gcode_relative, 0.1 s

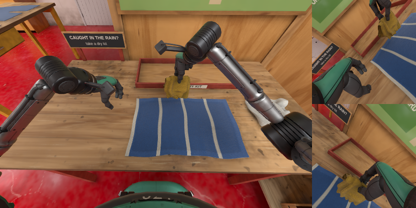R 528 -95 991, 1 0 -100, 100 3 1, 7, tips 14 25 124, 24 47 124, 6 47 125, -10 43 56, -22 41 51. L 420 159 961, 0 0 -100, -95 31 0, 40, tips 15 -19 124, 23 -74 125, 6 -74 125, -10 -40 66, -21 -39 59. Base. Head 0 46. Camera 122 0 1316, 62 0 -78, 0 -100 0

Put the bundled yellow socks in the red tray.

T1 G91 G1 X6.7 Y-9.5 Z0.0 A0.0 B-1.2 C-0.5 S0.0
T2 G91 G1 X0.0 Y0.0 Z0.0 A0.0 B0.0 C0.0 S39.6
